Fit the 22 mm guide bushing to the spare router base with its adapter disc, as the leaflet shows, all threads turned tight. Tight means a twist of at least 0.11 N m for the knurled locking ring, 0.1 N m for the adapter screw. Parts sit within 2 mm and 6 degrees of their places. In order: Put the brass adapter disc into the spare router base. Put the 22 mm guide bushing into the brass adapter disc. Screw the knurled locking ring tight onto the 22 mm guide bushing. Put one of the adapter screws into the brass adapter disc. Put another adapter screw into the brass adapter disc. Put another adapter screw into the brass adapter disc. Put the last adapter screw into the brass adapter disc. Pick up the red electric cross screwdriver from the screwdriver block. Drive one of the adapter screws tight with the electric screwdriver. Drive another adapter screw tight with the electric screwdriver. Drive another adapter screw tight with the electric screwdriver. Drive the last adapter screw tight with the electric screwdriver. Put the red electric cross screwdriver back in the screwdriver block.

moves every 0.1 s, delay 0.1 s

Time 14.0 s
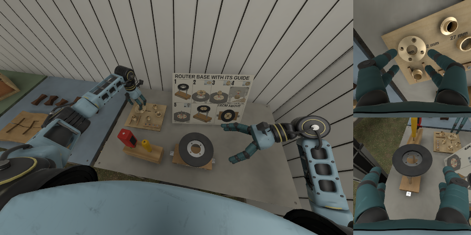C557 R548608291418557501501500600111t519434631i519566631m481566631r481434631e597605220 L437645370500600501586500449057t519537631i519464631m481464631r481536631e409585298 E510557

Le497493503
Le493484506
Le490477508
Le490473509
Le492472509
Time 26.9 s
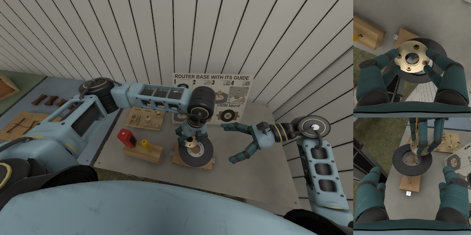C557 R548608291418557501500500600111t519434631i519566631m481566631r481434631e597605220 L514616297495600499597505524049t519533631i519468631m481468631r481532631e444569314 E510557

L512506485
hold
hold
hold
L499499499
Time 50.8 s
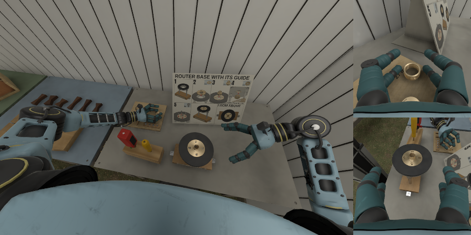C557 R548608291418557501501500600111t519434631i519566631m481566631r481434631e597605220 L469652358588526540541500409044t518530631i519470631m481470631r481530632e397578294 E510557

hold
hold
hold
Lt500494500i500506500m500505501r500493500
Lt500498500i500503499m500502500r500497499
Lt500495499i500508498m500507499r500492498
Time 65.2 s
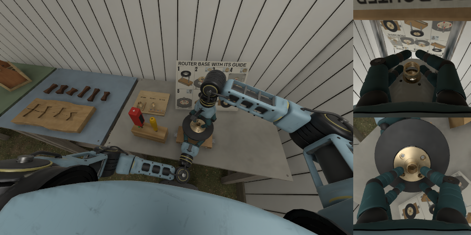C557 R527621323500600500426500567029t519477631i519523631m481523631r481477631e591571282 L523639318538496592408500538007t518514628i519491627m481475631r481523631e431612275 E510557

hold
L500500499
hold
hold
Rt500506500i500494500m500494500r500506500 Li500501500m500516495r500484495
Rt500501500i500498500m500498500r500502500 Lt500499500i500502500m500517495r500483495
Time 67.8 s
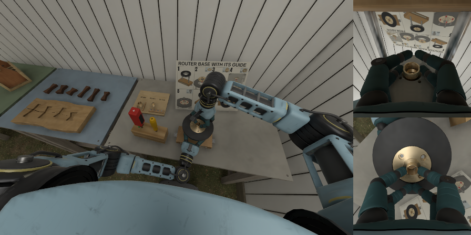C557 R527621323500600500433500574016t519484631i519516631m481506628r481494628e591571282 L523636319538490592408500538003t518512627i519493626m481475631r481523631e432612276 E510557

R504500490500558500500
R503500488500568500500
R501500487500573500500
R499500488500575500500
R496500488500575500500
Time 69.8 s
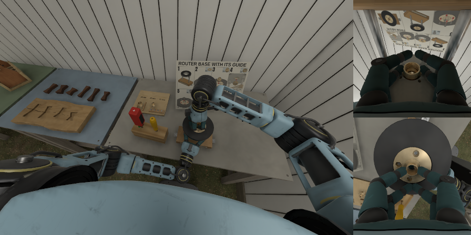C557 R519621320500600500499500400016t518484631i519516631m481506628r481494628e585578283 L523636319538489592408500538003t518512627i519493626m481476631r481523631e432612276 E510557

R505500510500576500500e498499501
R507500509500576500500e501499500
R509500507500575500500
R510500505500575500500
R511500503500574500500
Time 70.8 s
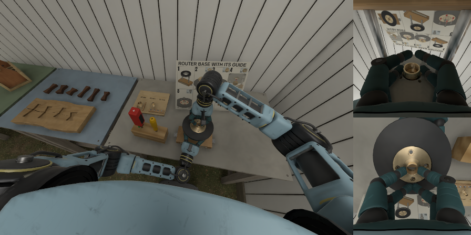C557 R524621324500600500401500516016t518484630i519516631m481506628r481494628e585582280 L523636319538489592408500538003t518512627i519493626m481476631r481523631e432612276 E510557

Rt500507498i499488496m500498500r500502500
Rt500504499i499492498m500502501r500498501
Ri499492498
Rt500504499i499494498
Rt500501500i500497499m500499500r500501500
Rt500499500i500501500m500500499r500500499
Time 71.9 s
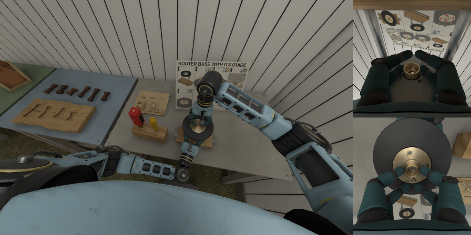C557 R524621324500600500402500518031t518477631i519524631m481516630r481484630e585582280 L523636319538489592408500538003t518512627i519493626m481476631r481523631e432612276 E510557

R500499499500498500500
R498499499500489500500m500504501r500496501
R496498499500476500500
R492498499500458500500
R490499498501443500500
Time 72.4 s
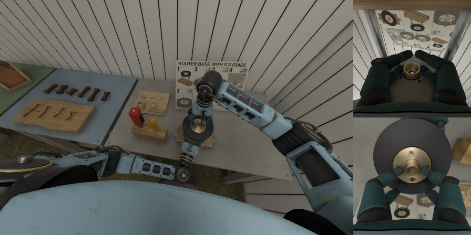C557 R523621324500600500400500498030t518476631i519523631m481523631r481477631e584581281 L523636319538489592408500538003t518512627i519493626m481476631r481523631e432612276 E510557

R489499496501433500500
R490500493501428500500
R491499491500426500500
R493499490500426500500
R494499489500426500500
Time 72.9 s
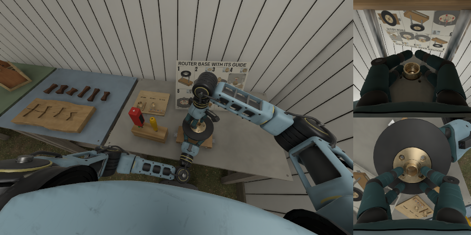C557 R520621322500600500443500418030t518476631i519523631m481523631r481477631e585576283 L523636319538489592408500538003t518512627i519493626m481476631r481523631e432612276 E510557

R496500488500426500500
R499500487500425500500
R501499487500425500500
R504499488500425500500
R506499489500426500500
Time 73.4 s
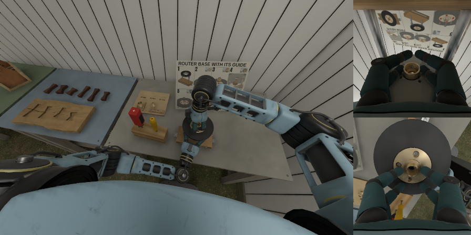C557 R519621318500600500539500408030t518476631i519523631m481523631r481477631e587572284 L523636319538489592408500538003t518512627i519493626m481476631r481523631e432612276 E510557

R507500490500426500500
R509500491500426500500
R510500494500425500500
R511499496500425500500
R512499499500425500500
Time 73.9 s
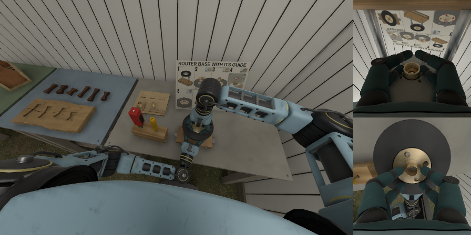C557 R523621315500600500599500483030t518476631i519523631m481523631r481477631e592568283 L523636319538489592408500538003t518512627i519493626m481476631r481523631e432612276 E510557

R511499501500426500500
R511500503500426500500
R510500505500425500500
R508499507500425500500
R506499508500425500500
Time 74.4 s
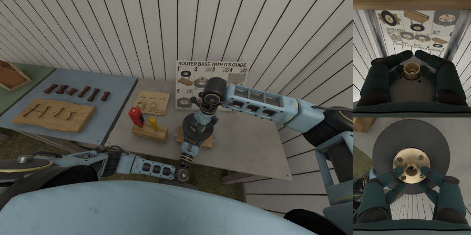C557 R527621317500600500567500574030t518476631i519523631m481523631r481477631e595564282 L523636319538489592408500538003t518512627i519493626m481476631r481523631e432612276 E510557

R504499510500425500500
R502499511500426500500
R499500511500426500500
R498500510500427500500
R496500509500433500500
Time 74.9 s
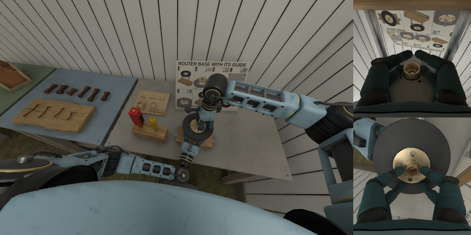C557 R528621321500600499474501597030t518476631i519523631m481523631r481477631e594561283 L523636319538489592408500538003t518512627i519493626m481476631r481523631e432612276 E510557

R496500507500443500500
R496500504500461500500
hold
hold
hold
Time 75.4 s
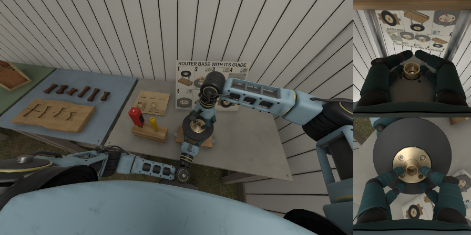C557 R527621323500600499429501571030t518476631i519523631m481523631r481477631e592560284 L523636319538489592408500538003t518512627i519493626m481476631r481523631e432612276 E510557

hold
hold
Rt500506500i500494500m500494500r500506500
Rt500511500m500490500r500510500
Rt500507500i500494500m500495500r500505500
Rt500505500i500494500m500495500r500505500
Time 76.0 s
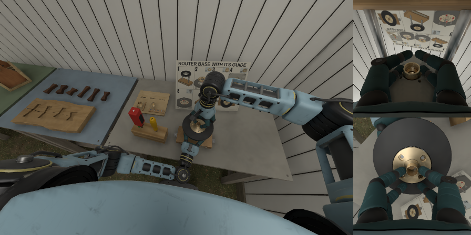C557 R527621323500600499429501571019t518483631i519519632m481516631r481484631e592560284 L523636319538489592408500538003t518512627i519493626m481476631r481523631e432612276 E510557

Rt500502499i500495498m500497499r500503499
Rt500507497i500489496m500491497r500509497
Rt500511495i500483493m500486494r500514494
Ri500483493m500487494r500513494
R500499499501502500500t500512496i500482493m500491496r500509496
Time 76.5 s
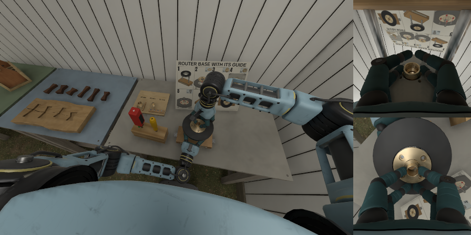C557 R527621323500600499429501571016t518485631i519517631m481506627r481494627e592560284 L523636319538489592408500538003t518512627i519493626m481476631r481523631e432612276 E510557

R501499498501511500500
R502499496500523500500
R503500493500542500500
R503500490500557500500
R503500489500567500500
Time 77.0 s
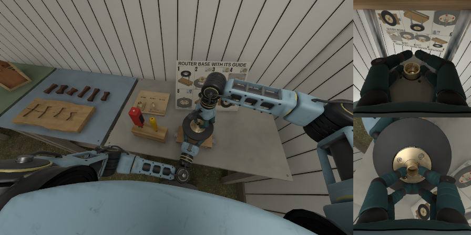C557 R528621321500600500458500591016t518485631i519517631m481506627r481494627e593561283 L523636319538489592408500538003t518512627i519493626m481476631r481523631e432612276 E510557

R501499488500572500500
R499499488500574500500
R496499488500575500500
R494499489500575500500
R492500490500575500500
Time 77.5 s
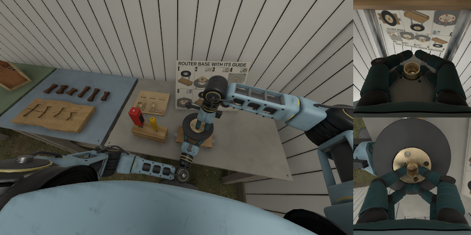C557 R527621317500600500552500585016t518485631i519517631m481506627r481494627e595564282 L523636319538489592408500538003t518512627i519493626m481476631r481523631e432612276 E510557

R491499491500574500500
R490500493500574500500
R489500495500574500500
R488499498500575500500
R488499500500575500500
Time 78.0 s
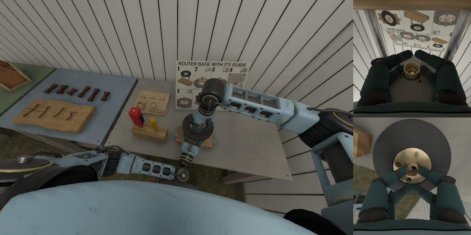C557 R524621315500600500600501502016t518485631i519517631m481506627r481494627e593568282 L523636319538489592408500538003t518512627i519493626m481476631r481523631e432612276 E510557

R488499502500575500500
R490499505500575500500
R491500506500575500500
R493499508500575500500
R495500509500574500500
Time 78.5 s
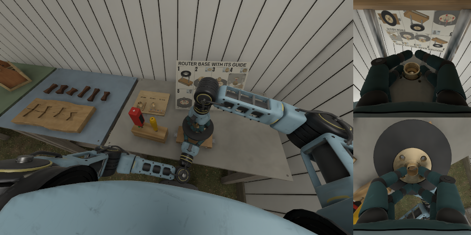C557 R520621317499600500555500417016t518485631i519517631m481506627r481494627e588572283 L523636319538489592408500538003t518512627i519493626m481476631r481523631e432612276 E510557

R497499510500574500500
R499499511500574500500
R501499510500575499500
R503499510500575499500
R505499509500575499500
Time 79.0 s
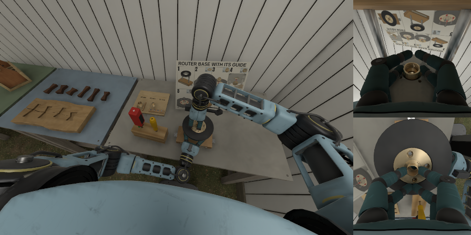C557 R519621322500600500459500409016t518485631i519517631m481506627r481494627e585575284 L523636319538489592408500538003t518512627i519493626m481476631r481523631e432612276 E510557

R508499508500574500500
R509499506500574500500
R511499504500573500500
R510499502500567500500
R509499500500557500500
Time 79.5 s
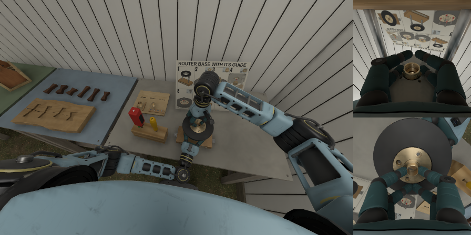C557 R523621324500600500401500483016t518485631i519517631m481506627r481494627e585579282 L523636319538489592408500538003t518512627i519493626m481476631r481523631e432612276 E510557

R506499499500539499500
hold
hold
hold
hold
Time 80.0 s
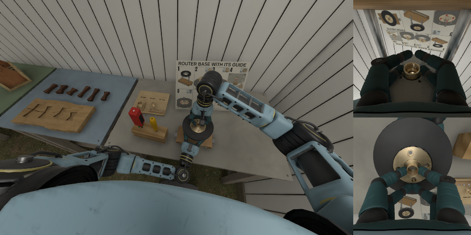C557 R524621324501600500401501517016t518485631i519517631m481506627r481494627e585581281 L523636319538489592408500538003t518512627i519493626m481476631r481523631e432612276 E510557

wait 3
R499499499
R499498498
hold
hold
R499499499
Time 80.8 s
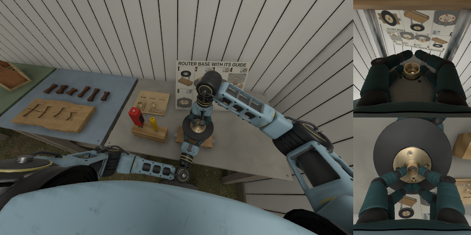C557 R524621324501600500401501517016t518485631i519517631m481506627r481494627e585581281 L523636319538489592408500538003t518512627i519493626m481476631r481523631e432612276 E510557

hold
hold
Rt501508497i499486495m500495498r500505498
Rt500503499i500495498m500498499r500502499
Rt500499500i500501500m500501500r500499500
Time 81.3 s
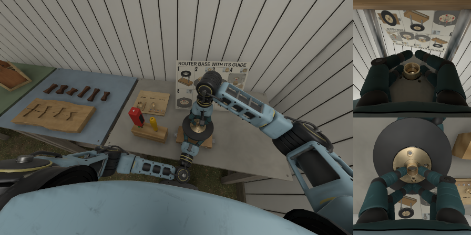C557 R524621324501600500401501517017t518484631i519517631m481506628r481494628e585581281 L523636319538489592408500538003t518512627i519493626m481476631r481523631e432612276 E510557

Rt500497500i500503500m500503500r500497500
Rt500495500i500505500m500505500r500495500
Rt500493500i500507500m500511502r500489502
Rt500495500i500504500m500512503r500488503
Rt500498500i500501500m500510503r500490503
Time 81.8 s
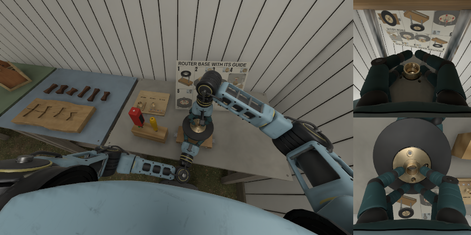C557 R524621324501600500401501517031t518477631i519524631m481516629r481484629e585581281 L523636319538489592408500538003t518512627i519493626m481476631r481523631e432612276 E510557

R500499499500498500500m500507502r500493502
R498499499500489500500
R496498499500476500500
R493498498500458500500
R491499497500443500500m500501500r500499500
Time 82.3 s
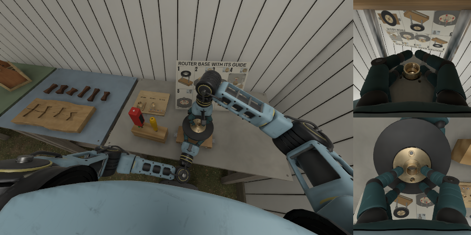C557 R523621324501600500400501497030t518477631i519523631m481522631r481478631e585580282 L523636319538489592408500538003t518512627i519493626m481476631r481523631e432612276 E510557

R489499495500433501500
R489499494500428501500
R491499492500426501500
R493500490500426500500
R495500488500426500500
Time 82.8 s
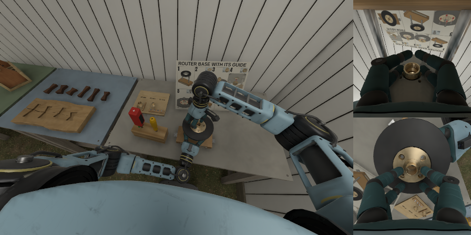C557 R520621322500600500444500417030t518477631i519523631m481523631r481477631e585575284 L523636319538489592408500538003t518512627i519493626m481476631r481523631e432612276 E510557

R496499487501426500500
R499499487500425500500
R501499487500425500500
R504500488500425500500
R506500489500426500500
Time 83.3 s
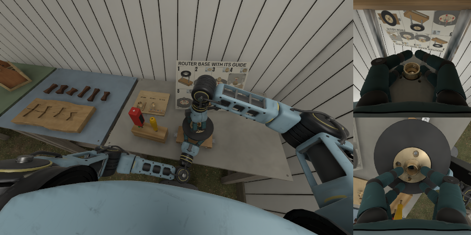C557 R519621318500600500540500408030t518477631i519523631m481523631r481477631e588571284 L523636319538489592408500538003t518512627i519493626m481476631r481523631e432612276 E510557

R507499491500426500500
R509499492500426500500
R510499494500425500500
R511500496500425500500
R512500499500425500500
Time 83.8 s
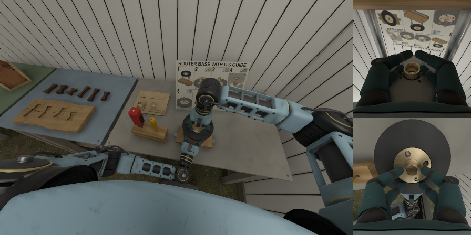C557 R523621315500600500599500484030t518477631i519523631m481523631r481477631e592567283 L523636319538489592408500538003t518512627i519493626m481476631r481523631e432612276 E510557

R511500501500426500500
R511499503500426500500
R510499505500426500500
R508499507500425500500
R506500508500425500500
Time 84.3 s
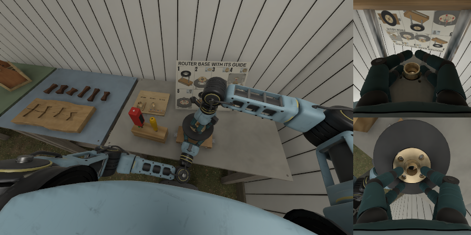C557 R527621317500600500567500575030t518477631i519523631m481523631r481477631e595564282 L523636319538489592408500538003t518512627i519493626m481476631r481523631e432612276 E510557

R504499510500425500500
R502500510500426500500
R499499511500425500500
R498499511500427500500
R496500509500433500500
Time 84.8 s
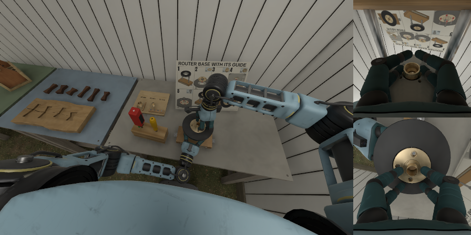C557 R528621321500600499473501596030t518477631i519523631m481523631r481477631e594561283 L523636319538489592408500538003t518512627i519493626m481476631r481523631e432612276 E510557

R496501507500443500500
R496501504501461500500
hold
hold
hold
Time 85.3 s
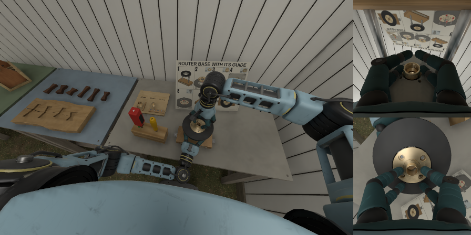C557 R527621323500600500429500570030t518477631i519523631m481523631r481477631e592560284 L523636319538489592408500538003t518512627i519493626m481476631r481523631e432612276 E510557

hold
hold
Rt500507500i500494500m500494500r500505500
Rt500511500m500490500
Rt500506500i500494500m500495500r500505500
Rt500501500i500494500m500495500r500505500
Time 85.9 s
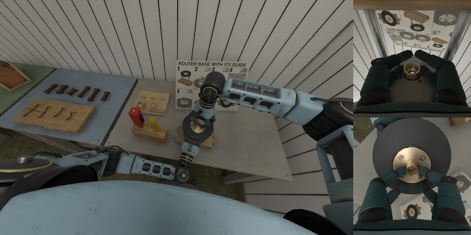C557 R527621323500600500428500570019t518483632i519519632m481516631r481481631e592560284 L523636319538489592408500538003t518512627i519493626m481476631r481523631e432612276 E510557

R499499499i500499499m500497500r500505500
Rt500503499i500497499m500499500r500501500
Rt500508498i500492497m500494498r500506498
Rt500512496i500486495m500488495r500511495
R500499499500502500500t500513495i500482493m500485493r500514494
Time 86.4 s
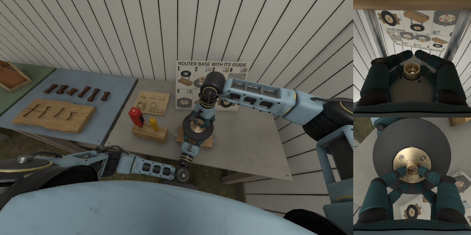C557 R527621323500600500428500570017t518484631i519517631m481510630r481489630e592560284 L523636319538489592408500538003t518512627i519493626m481476631r481523631e432612276 E510557

R501499497500511500500m500489495
R502499496500524500500m500494497r500506497
R503499493500542500500
R504499491500557500500
R503499489500567500500
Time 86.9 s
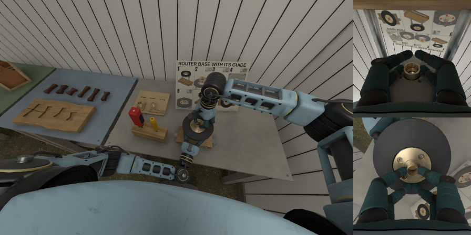C557 R528621321500600500458500591016t518485631i519517631m481505627r481493628e593561283 L523636319538489592408500538003t518512627i519493626m481476631r481523631e432612276 E510557

R501500488500572500500
R499500487500574500500
R496499487500575500500
R494499488500575500500
R492499490500575500500
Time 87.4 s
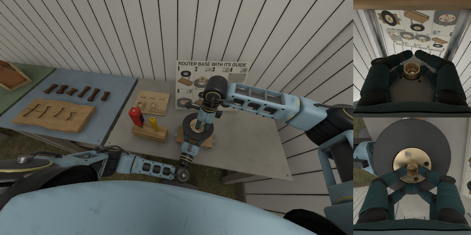C557 R527621317500600500552500586016t518485631i519517631m481505627r481493628e595564282 L523636319538489592408500538003t518512627i519493626m481476631r481523631e432612276 E510557

R491499492500575500500
R490499493500575500500
R488500495500574500500
R488499497500574500500
R488499500500575500500
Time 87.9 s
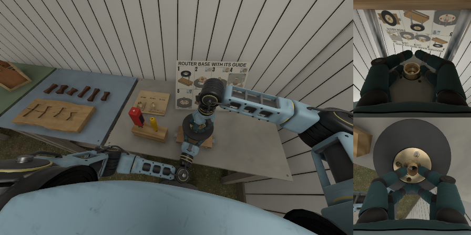C557 R523621315500600500600500503016t518485631i519517631m481505627r481493628e592567282 L523636319538489592408500538003t518512627i519493626m481476631r481523631e432612276 E510557

R488499502500575500500
R489499505500575500500
R490499506500575500500
R492499508501575500500
R494499509501575500500
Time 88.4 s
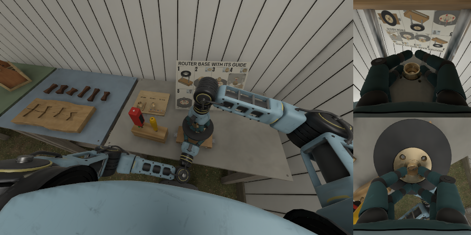C557 R519621317500600500555500417016t518485631i519517631m481505627r481493628e588571284 L523636319538489592408500538003t518512627i519493626m481476631r481523631e432612276 E510557

R497499510500574500500
R499499511500574500500
R501499510500574500500
R503499510500575499500
R505499509500575500500
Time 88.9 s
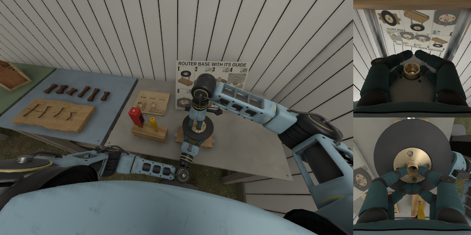C557 R519621321500600500460500408016t518485631i519517631m481505627r481493628e585575284 L523636319538489592408500538003t518512627i519493626m481476631r481523631e432612276 E510557

R507500508500575500500
R509499506500575500500e498514494
R510499504500573499500
R510499502500567499500
R508499500500557499500
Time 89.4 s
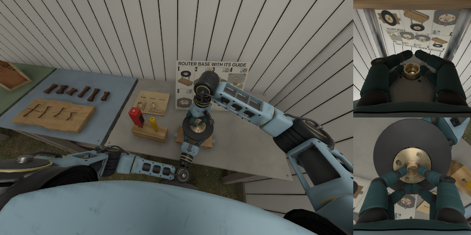C557 R523621324500600500401500483016t518485631i519517631m481505627r481493628e584580282 L523636319538489592408500538003t518512627i519493626m481476631r481523631e432612276 E510557

R505499499500539500500
R503499499
L500500499
hold
hold
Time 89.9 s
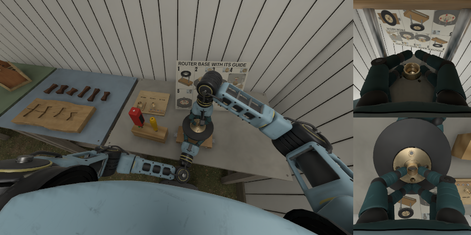C557 R524621324500600500401500517016t518485631i519517631m481505627r481493628e585582281 L523636319538489592408500538003t518512627i519493626m481476631r481523631e432612276 E510557

Rt501511496i499482492
Rt501508497i499486495m500496498r500504498 Lt500498500i500502499m500520493r500480494
Rt500503499i500495498m500499499r500501499 Lt500497499i500504498m500521492r500478492
Rt499499500i500501500m500501500r500499500 Lm500522492
Rt499497500i500504500m500503500r500497500
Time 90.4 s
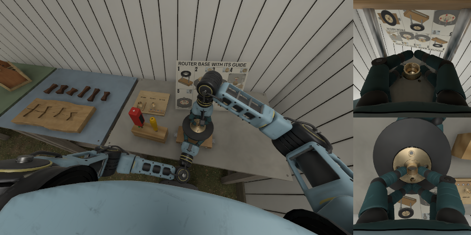C557 R524621324500600500401500517018t518483631i519518631m481506628r481492628e585582281 L523636319538489592408500538000t518510627i519496625m481476631r481523631e432612276 E510557

Rt500495500i500505500m500505500r500495500 Li500501500
Rt501493500i500507500m500512502r500489502
Rt501495500i500503500m500513503r500489503
Rt500498500m500511503r500490503
R499500499500499500500m500507502
